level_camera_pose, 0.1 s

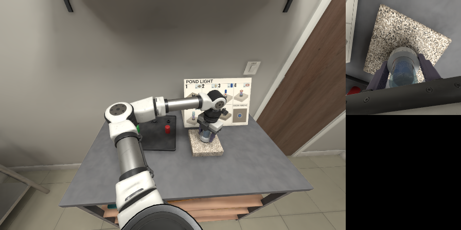R 174 485 406, 0 100 0, 64 0 -77, 59. Base. Head -12 40. Camera 557, 0 64 77, 100 0 0
R543621352500600500564500423059 B500500500 E500500

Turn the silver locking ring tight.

R543623352500600500559500419054 E501500
